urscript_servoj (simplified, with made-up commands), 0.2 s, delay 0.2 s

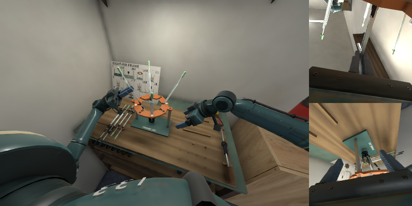R joints 75 32 -82 101 83 -57 -10, 479 7 935, 15 56 -82, -97 25 0, 95. L joints 11 29 10 86 144 -73 -85, 482 280 1053, 34 -80 49, 92 40 0, 8. Torso joints 391. Base. Head 19 40. Camera 110 28 1328, 72 25 -64, 33 -95 0
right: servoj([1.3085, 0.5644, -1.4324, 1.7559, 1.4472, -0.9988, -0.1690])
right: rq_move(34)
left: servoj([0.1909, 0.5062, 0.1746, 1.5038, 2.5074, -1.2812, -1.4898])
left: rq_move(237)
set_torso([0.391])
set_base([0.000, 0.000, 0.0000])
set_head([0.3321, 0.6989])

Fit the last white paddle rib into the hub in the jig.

right: servoj([1.3098, 0.5646, -1.4317, 1.7565, 1.4482, -1.0000, -0.1685])
left: servoj([0.1884, 0.5027, 0.1704, 1.4868, 2.5079, -1.2946, -1.5056])
left: rq_move(255)
set_torso([0.390])
set_base([0.000, 0.000, 0.0001])
set_head([0.3311, 0.6989])
